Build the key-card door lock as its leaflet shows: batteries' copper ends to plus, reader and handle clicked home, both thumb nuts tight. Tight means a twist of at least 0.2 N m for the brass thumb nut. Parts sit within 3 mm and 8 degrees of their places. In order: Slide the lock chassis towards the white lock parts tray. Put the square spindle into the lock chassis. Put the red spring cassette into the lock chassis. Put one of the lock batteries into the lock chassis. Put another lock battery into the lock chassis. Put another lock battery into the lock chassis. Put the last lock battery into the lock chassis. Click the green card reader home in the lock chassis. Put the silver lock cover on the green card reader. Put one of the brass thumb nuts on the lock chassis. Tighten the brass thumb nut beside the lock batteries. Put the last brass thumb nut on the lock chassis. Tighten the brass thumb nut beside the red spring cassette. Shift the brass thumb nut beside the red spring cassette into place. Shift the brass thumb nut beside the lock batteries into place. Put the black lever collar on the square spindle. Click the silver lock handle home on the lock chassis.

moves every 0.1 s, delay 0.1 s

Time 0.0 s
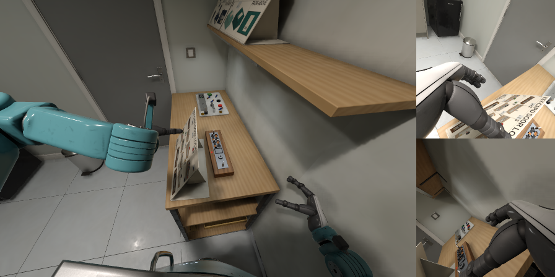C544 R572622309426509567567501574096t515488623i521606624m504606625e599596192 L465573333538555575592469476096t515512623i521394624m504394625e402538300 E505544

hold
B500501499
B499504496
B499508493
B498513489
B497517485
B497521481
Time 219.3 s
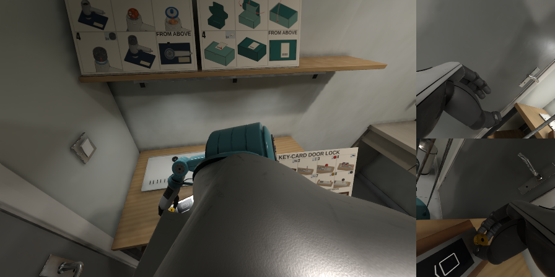C540 R460660315499600499431499428017t515530624i524563625m506561625e543592335 L462651169489517598599500511038t515480624i521426625m504426625e531600161 E424540

R500501499500549499500
R500500499500556500500e529529422
R501500499501557500500
R501501499501558500500e503526400
R502500500500554499500e493515419
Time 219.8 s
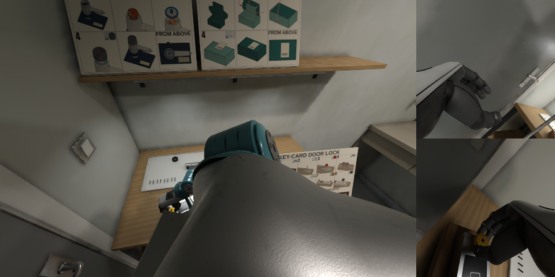C540 R460660315500600500401500514017t513530624i524563625m506562625e554604297 L462651169489518598599500511038t515480624i521426625m504426625e531600162 E424540

R502500500500535500500e493506453
R501500500501515500500
Rt504513497m500493497
Rt504511497m500494497
Rt504512497m500493497
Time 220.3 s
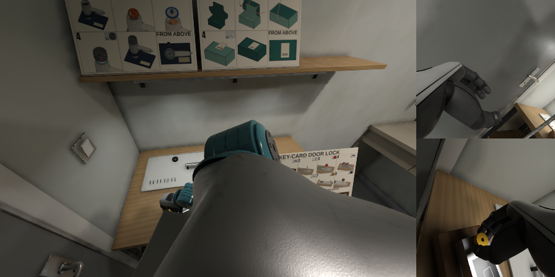C540 R461660315500600500410500544017t515531624i524564625m506562625e552606284 L463651169489517598599500511038t515480624i521426625m504426625e531600161 E424540

R500500500500495500500t501506498i499496499m500497498e506497518
R500499500500487500500t499500500i500499500m500500501e511492544
R500499500499474500500t499499500i500501500m500501500
R499500499499460500500t499499500i500502500m500502500
R499500499500451500500t499498500i500502500m500502500
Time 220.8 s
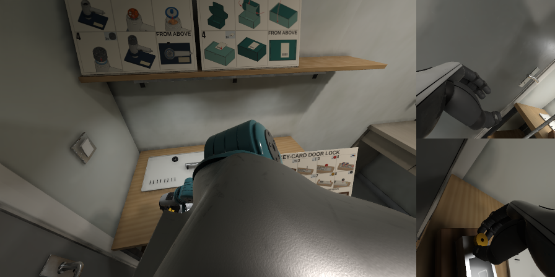C540 R460660315500600500401500510021t514529624i524565625m506564625e555600310 L462651169489517598599501511038t515480624i521426625m504426625e531600161 E424540

R499499499500448500500t500498500i500503500m500503500
R499499499499448500500t500498500i500501500m500503500e456446592
R499500501499449500500t500498500i500501500m500502500
R499500504500450500500t500499499
R499499504500449500500
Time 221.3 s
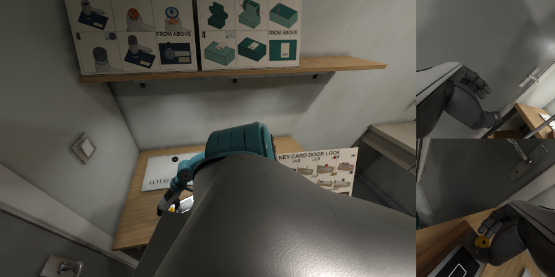C540 R461661315500600501432501427027t514525624i524567625m506567625e535577350 L463651169489517598599500511038t515480624i521426625m504426625e531600161 E424540

R499498500499445500500i500501500m500502500
R498498497498442500500t501500501
R498499497499442500500t501499501i500501500
R498500498500442499500i500501500
R499500498500442499500
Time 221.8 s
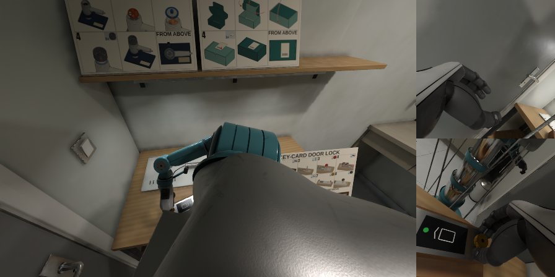C540 R461660315500600500525500403029t515525624i524568625m506569625e515586348 L462651169489518598599500511038t515480624i521426625m504426625e531600161 E424540

R499500498500442499500
R499501499500443500500
R498500499501460500500
R498500499501482500500
hold
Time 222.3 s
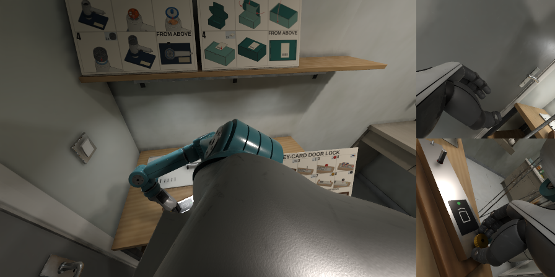C540 R460660315500600500585500448030t515524624i524569625m506569625e500589344 L463651169489517598599500511038t515480624i521426625m504426625e531600161 E424540

R499500499
hold
hold
hold
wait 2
R499500499500502500500t500504500i500497500m500496500
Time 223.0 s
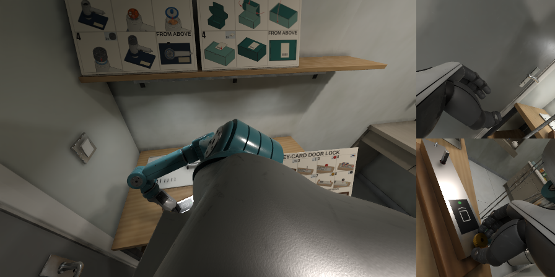C540 R460660314500600500586500448030t515524624i524569625m506569625e500589343 L462651169489517598599500511038t515480624i521426625m504426625e531600161 E424540

R500500499500505500500t500505500i500496500m500495500
R500500500500512500500
R500500501500520500500t500501500i500496500m500496500e510496506
R501501500500535500500t501503499i499500500m500499499
R500500500500548500500t501508498i499498499m500498499
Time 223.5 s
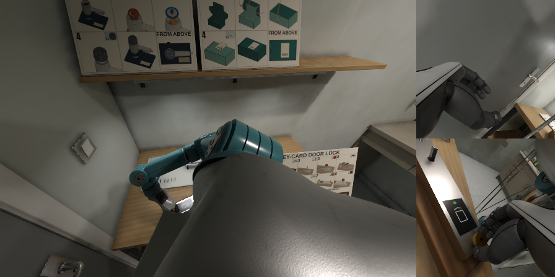C540 R460660314500600500572500430022t515528624i524565625m506564625e504588345 L463651169489517598599500511038t515480624i521426625m504426625e531600161 E424540

R500500501500555500500t501510498i499497499m500498499
R501500501499557500500t501510497
R502500500499557501500t503511497i500496499m500497499
R502500500500556501500t504511497i499495499
R502500499500555500500t505512497
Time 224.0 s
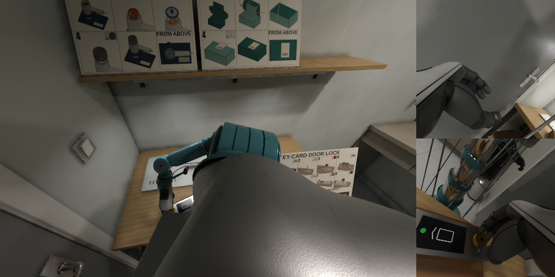C540 R460661315500600501481501402017t513531623i524564625m506562624e525581350 L463651169489517598599500511038t515480624i521426625m504426625e531600161 E424540

R501500498499553500500t505514496i499493498m499495498e534485500
R501499496499551501500e542507481
R501499496499550501500e552531456
R501499496499552501500
R501500498500554501500t506515496i499495499e543545423
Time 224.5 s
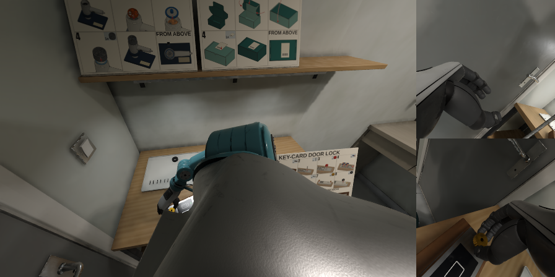C540 R460661315500600499406500465016t512530624i524562624m506560624e547587336 L462651169489518598599501511038t515480624i521426625m504426625e531600161 E424540

R501500498501555500500t507515496e528538424
R501499498501556500500e513536419
R500499498501546500500
R500499498501525500500
hold
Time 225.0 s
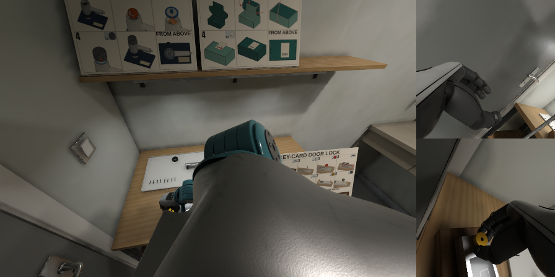C540 R461660315500600500409500542016t513531624i523564625m506561624e555603302 L462650169489518598599500511038t515480624i521426625m504426625e531600161 E424540

R499500498500501500500
hold
R498499498500499500500t504511497i499494498m500497499
R498499498500492500500t502504499i500498499m500499499
R498498498500482500500t500499500i500501500m500501500
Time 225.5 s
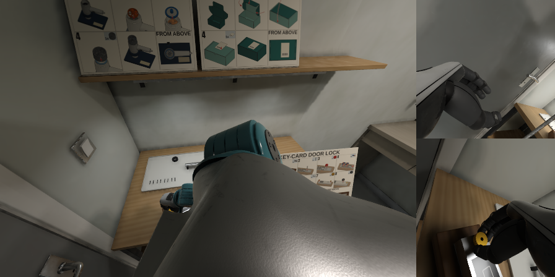C540 R461660315500600500410500543017t514531624i523564625m506561624e555602304 L462651169489517598599500511038t515480624i521426625m504426625e531600161 E424540

R498499498500467500500t500499500e500478556
R498499498500453500500t500499500i500502500m500502500e492470568
R498499499500448500500t500499500i500503500m500503500e479460579
R498499499499448501500t500498500i500503500m500503500
R499500501499451500500t500499499m500503500e449449575
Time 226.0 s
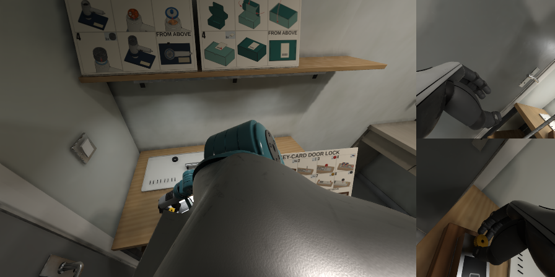C540 R460660314500600500404500474024t514526624i524567625m505564624e546585339 L462651169489517598599501511038t515480624i521426625m504426625e531600161 E424540

R500500504500454499500t499500499m500501500
R500500504500455499500t499501499
R500499502500451500500
R500499499499446500500t501500500i500501500m500502500
R500500498499443500500t501499501m501503501
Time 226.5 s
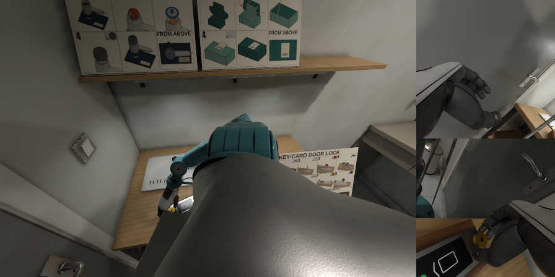C540 R460660315500600501466501406026t514526623i523568625m505566624e526578352 L462651169489517598599501511038t515480624i521426625m504426625e531600161 E424540

R500500498499442500500
R500500499500441499500
R500500499501441499500
R499500499501442499500e455509489
R499501500501445499500
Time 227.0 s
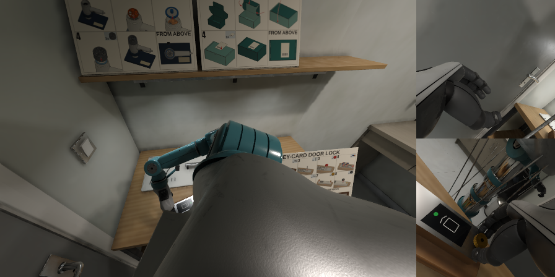C540 R460660314499600499556500417029t514525624i523569625m506568625e505587346 L463651169489518598599500511038t515480624i521426625m504426625e531600161 E424540

R499501501501463499500
R500500500501484499500
Rt501500500
hold
hold
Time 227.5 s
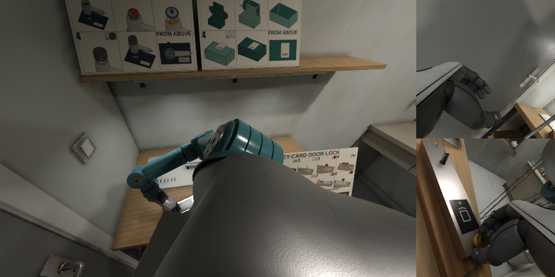C540 R460660315500600500585500448029t515525624i523569625m506569625e498588344 L462651169489517598599501511038t515480624i521426625m504426625e531600161 E424540

R500501500500502500500t500505500i500496500m500496500
R500501500500505500500
R500500500500511500500t500505500i500496500m500496500
R500499500500520500500t500501500i501500500m500500501
R500500500500535500500t501506498i500498499m500498499
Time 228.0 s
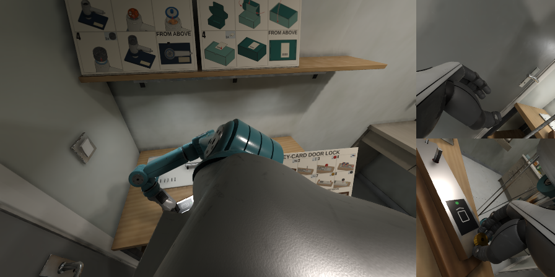C540 R460660315500600500576500435022t515529625i524565625m506565625e501587345 L463651169489517598599500511038t515480624i521426625m504426625e531600161 E424540

R500500500500548501500t501508498i499497499m500497499
R500500501500555501500t501507498i499497499
R501500501499557500500t501507498i499497499m500498499
R501500501499557500500t502508498i500496499m500498499
R501500500500556500500t503510498i500495499m500497499
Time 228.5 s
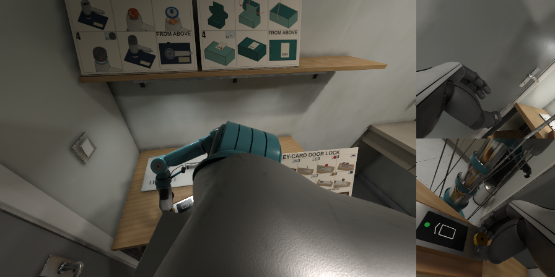C540 R460660315500600500491500400018t514531624i523565625m506563624e520581351 L463651169489517598599500511038t515480624i521426625m504426625e531600161 E424540

R500500500500552501500t503511497m500496499e531475509
R501500500500548501500t503512496i499494498m499496498e526480505
R501500498499546501500e532497493
R500499497499545501500t503513496i498492498m499495498e543519474
R499499497499545501500e551537453
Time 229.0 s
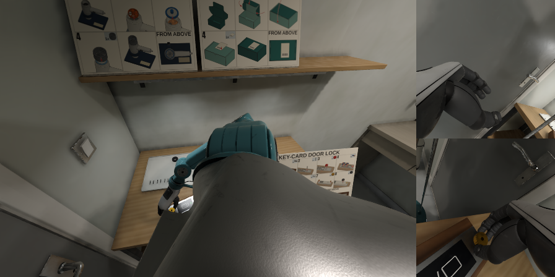C540 R460661315501600500418500442017t513531623i524563624m506561623e538577349 L462651169489518598599501511038t515480624i521426625m504426625e531600161 E424540

R500499499500549501500t505515496i499494499e549545437
R500500499501553500500e539543431
R500500500501555500500e525541425
R500499500501554501500e512541413
R500499499501538501500
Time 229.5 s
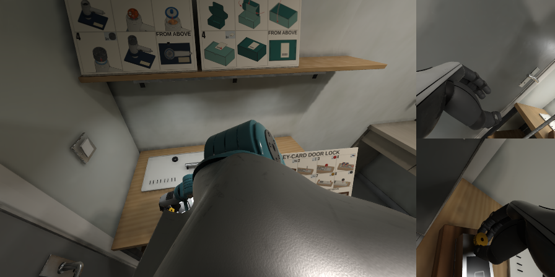C540 R460661315500600499405500530016t514531624i524563625m505561624e555598313 L462651169489518598599501511038t515480624i521426625m504426625e531600161 E424540

R499499499501517500500
hold
hold
hold
R498499499500491500500t502509498i499496499m500498500
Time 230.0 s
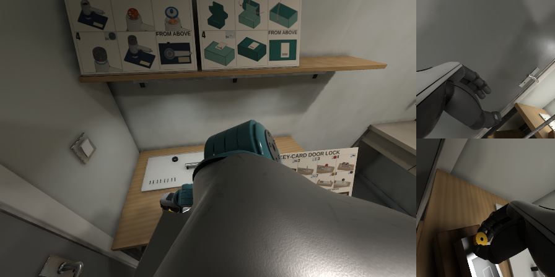C540 R461660315500600500410500544016t514531624i524564625m505561624e555602305 L462651169489517598599501511038t515480624i521426625m504426625e531600161 E424540

R498498500500480500500t500501500i500499500m500499500
R498499499500465500500t500499500i500501500m500501500e495473562
R498500499500453500500t500499500i500502500m500502500e487465571
R499500499500447500500t500499500i500502500m500503500e476462569
R499499499500447500500t500499500i500503500m500503500e463459567
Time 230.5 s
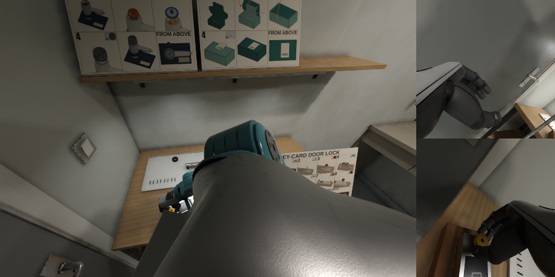C540 R460661314500600500402500480022t515528624i524566625m505563624e550589333 L462651169489517598599501511038t515480624i521426625m504426625e531600161 E424540

R499499500500449500500t499498499m500503499e452459561
R499500504500452500500m500502500e453469543
R499500504500453499500e462490520
R500499501499449499500m500501501
R500499498499444500500t500499501i500501500m501502501
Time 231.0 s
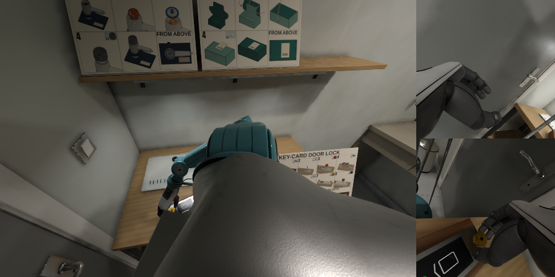C540 R460660315500600501453501412026t514526623i524568625m505566624e529578351 L462651169489517598599500511038t515480624i521426625m504426625e531600161 E424540

R499499498499442500500t501499501
R499500498499441499500m501502501
R500500499500441499500
R500500499500442499500m500501500
R500500499501442499500e457507490
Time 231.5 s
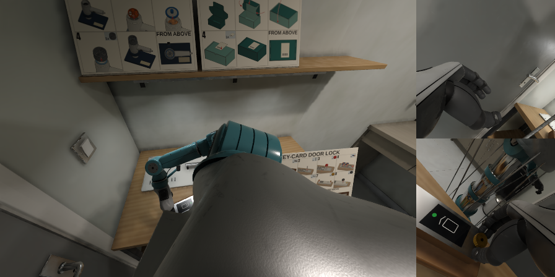C540 R460660315499600499552500414029t515525624i524569625m506569625e508587346 L462651169489518598599500511038t515480624i521426625m504426625e531600161 E424540

R500501499501448499500
R500501500501469499500
R500500500
hold
R500500500500500500500
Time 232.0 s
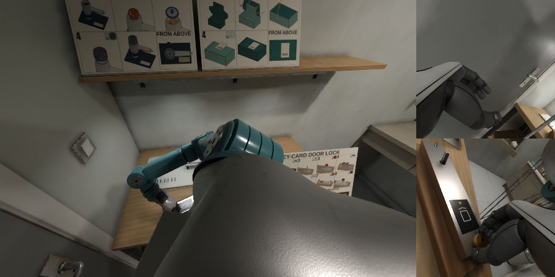C540 R460660315500600500585500448029t515525624i524569625m506569625e499588344 L462650169489517598599501511038t515480624i521426625m504426625e531600161 E424540

hold
Rt500502500i500499500m500499500
R500500500500501500500t500506500i500496500m500495500
R500500500500503500500
R500500500500509500500i500495500m500495500
R500500500500517500500t500502499i500499500m500500499
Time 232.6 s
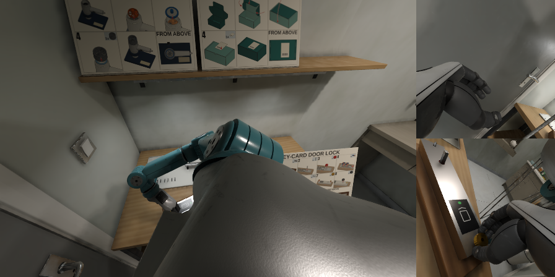C540 R460660315500600500584500445022t515529625i524566625m506565625e500588344 L463651169489517598599500511038t515480624i521426625m504426625e531600161 E424540

R500500500500531500500t501508498i500498499m500498499
R500500500500545501500t502513496i499496499m500495498
R500500501500554500500i499494498
R501500501500556500500t502513496i499493498m500496498
R501500500500557500500t503512496
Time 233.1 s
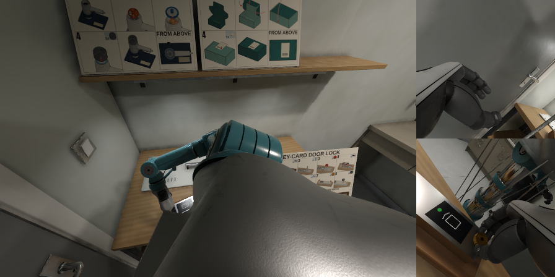C540 R460660315500600500528500404017t514532624i524565625m506563624e515585349 L463650169489517598599500511038t515480624i521426625m504426625e531600161 E424540

R501500500500557501500t503513496i499492498m499495498
R501500500499554501500t504513496
R501500500500551501500
R500500499499550501500e534495493
R500499497499549501500e546519471
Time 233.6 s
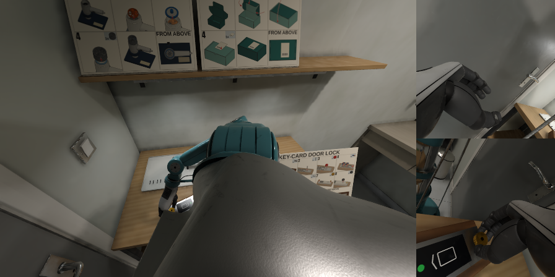C540 R460661315501600501436501423016t514532623i524564625m506561624e534576351 L462651169489517598599500511038t515480624i521426625m504426625e531600161 E424540

R500499497499549501500e553539447
R500500499500552500500t505515496m501498499e548545432
R500500499501554500500e536541428
R500500499501555500500e522539423
R500499499501553501500
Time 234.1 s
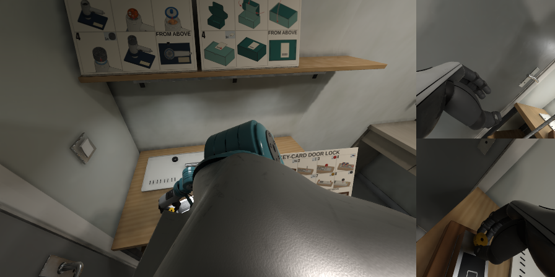C540 R460661315501600499401501513016t513531624i524563625m506561624e554596320 L462651169489518598599501511038t515480624i521426625m504426625e531600161 E424540

R500499499501536501500
R499499499501515500500
hold
Rt506514496i498492498m499496499
hold
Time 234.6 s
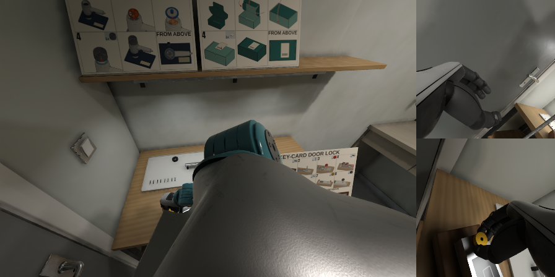C540 R461661315500600499410500544016t514531624i524564625m507562624e555603302 L462651169489518598599500511038t515480624i521426625m504426625e531600161 E424540

R498499499501496500500t503508498i499496499m500498500
R498499500500488500500t499501500i500499500m501500500
R498499499500475500500t499499500i501501500m501502500
R498499499500459500500t499499500i500501500m500503500e495473566
R498499499500449500500t499499500i500502500m500503500e485465574
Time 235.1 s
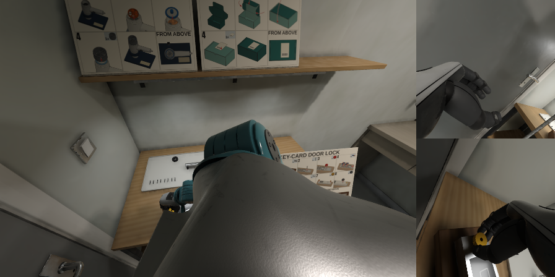C540 R460660315500600500402500520020t514529624i524565626m507562624e555596319 L462651169489517598599501511038t515480624i521426625m504426625e531600161 E424540

R498499498500448500500t500498500i500503500m500503500
R498500499499449500500t499498499m500503499
R499500502500453500500m500502500e447452563
R500500506500457500500
R501500502500456499500
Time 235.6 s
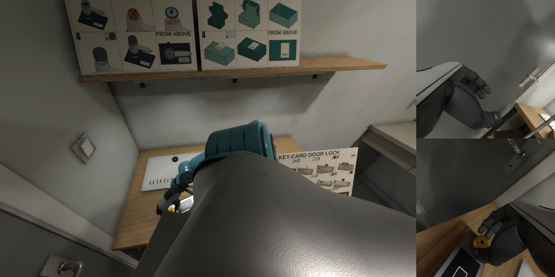C540 R460660315500600501427500431027t514526624i524568626m507567624e534575352 L463651169489517598599500511038t515480624i521426625m504426625e531600161 E424540

R500499500500450500500t501500500
R499499498499444500500t501499501m500501501
R499500498499442499500i499501500m500502501
R500500498499441499500
R500500498500441499500
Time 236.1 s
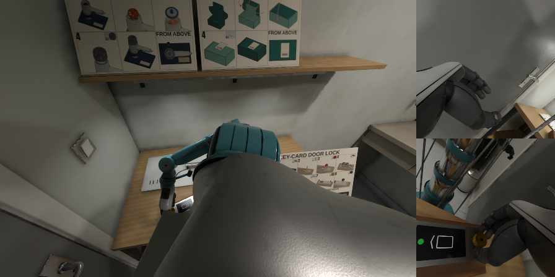C540 R460660315499600500505500400029t514525624i524569626m507568625e516583350 L462651169489518598599500511038t515480624i521426625m504426625e531600161 E424540

R500500499500442499500
R500501499501442499500t501500500e457508489
R500501500501450499500
R499500500501471500500
hold
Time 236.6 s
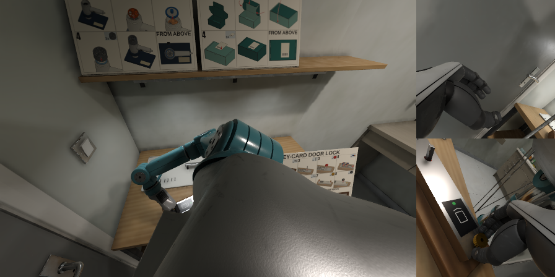C540 R460660315500600499584500446029t515525625i523569626m507569625e499587345 L463651169489517598599500511038t515480624i521426625m504426625e531600161 E424540

hold
hold
R500500500500502499500t500502500i500498500m500499500
R500500500500505500500t500505500i500495500m500495500
R500500500500512500500t500505500i500495500
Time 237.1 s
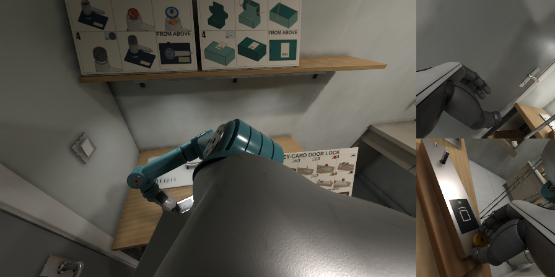C540 R460660314500600500585499447028t515526625i523568626m507568625e499587345 L463651169489517598599500511038t515480624i521426625m504426625e531600161 E424540

R500500500500520500500t500505500i500495500m500495500
R500501501500535500500t500504499i500498499m500500499
R500501501500548500500t501510497i499496498m500498498
R500500501500555500500t502515495i499493497m499495497
R500499500500556500500
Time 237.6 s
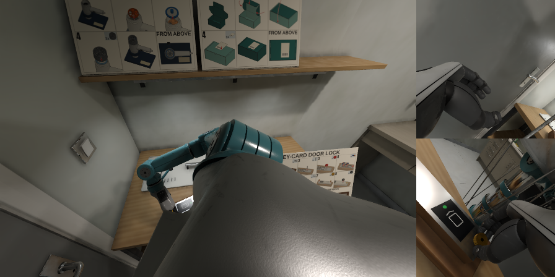C540 R460660315500600500541500409018t514531624i524565625m507564624e511585349 L463650169489517598599500511038t515480624i521426625m504426625e531600161 E424540

R500499500500557501500i499492498
R500499500500556501500m500496499
R501499500500552501500t504513496
R501500500500548501500
R500499498499545501500e529494495
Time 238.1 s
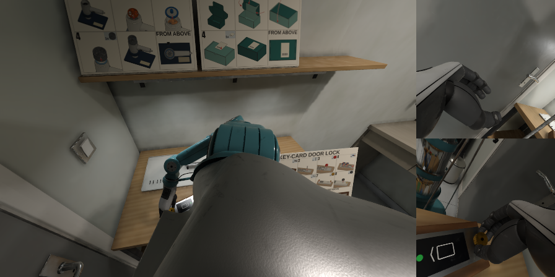C540 R460661315501600501440501420016t514532623i524564625m506562624e529574353 L463650169489517598599500511038t515480624i521426625m504426625e531600161 E424540

R500499497499543501500e540517477
R499499497499544501500e549536457
R500499498500548501500e550544440
R500499499501552500500e541544431
R500499499501554500500e527542426
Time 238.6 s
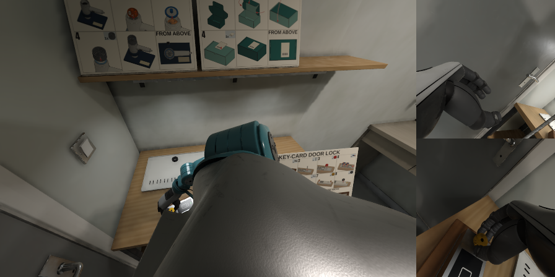C540 R460661315500600499402500480017t513530624i524563625m506561623e551589331 L462650169489518598599501511038t515480624i521426625m504426625e531600161 E424540

R500499500501554501500t506515496m500498499e515542414
R500499500501540501500
R499499499501519500500
hold
hold
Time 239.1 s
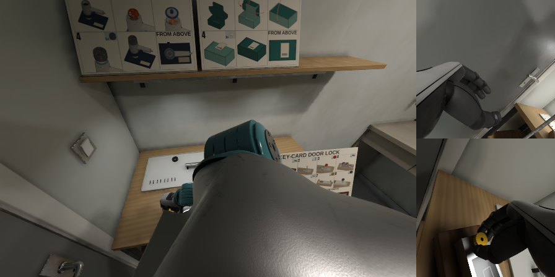C540 R461661315500600499410500544017t514531624i524564625m506561623e555602306 L462651169489517598599500511038t515480624i521426625m504426625e531600161 E424540

hold
R498498499501491500500t503509498i499495499
R498498499501480500500t501502500i500499500m500499500
R498498499500465500500t500499500i500501500m500501500e495472563
R498499498499453500500t499499500i500501500m500502500e486464573
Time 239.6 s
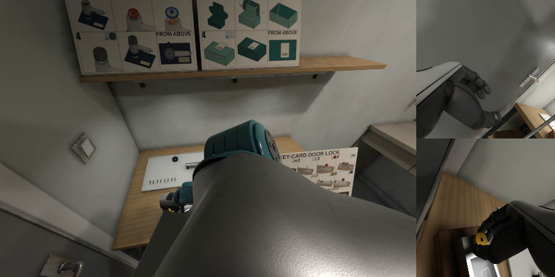C540 R460660315500600500403500526018t515529624i524564625m506561624e554596320 L462650169489517598599501511038t515480624i521426625m504426625e531600161 E424540

R499499499500447500500t499499500i500502500m500503500e475461570
R498499499500447500500t500499499i500503500m500503500e461458566
R498499500500450500500t499498499m500503500e451458559
R499500504500454500500m500501500e454469541
R500501504500454499500t499501499e464489520
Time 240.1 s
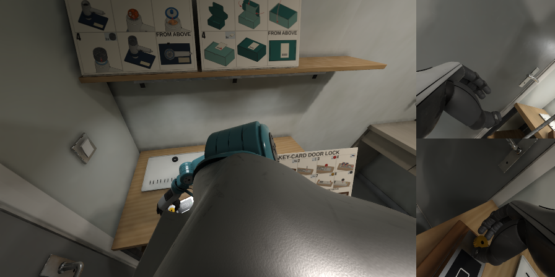C540 R460660314500600501420500440026t515525624i524567625m506566624e536577350 L462651169489517598599501511038t515480624i521426625m504426625e531600161 E424540

R500500500499450499500t500499500m500501500e468509504
R500499498499445500500i500501500m500502501
R500499498499442500500t501499501
R500500498499441499500m500502501
R499500498500441499500
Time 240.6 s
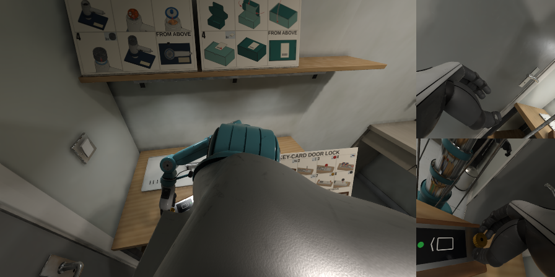C540 R460660315499600500501500400028t514525624i524569625m506567625e517584349 L462651169489518598599500511038t515480624i521426625m504426625e531600161 E424540

R500500498500441499500
R500501499501442499500e456508490
R500501500501447499500m501501500
R499500500501467499500
hold
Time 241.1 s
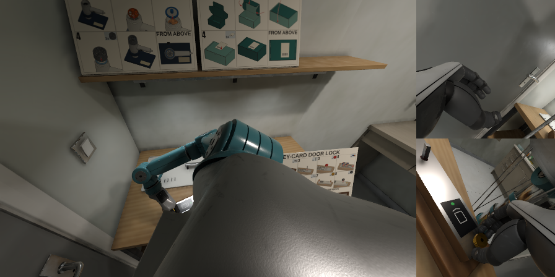C540 R460660315500600499585500447029t515525624i524569625m507569625e499588344 L463650169489517598599500511038t515480624i521426625m504426625e531600161 E424540

R501500500501498500500
hold
Rt500501500
R499501500500501500500t500505500i500495500m500496500
R499501500500503500500
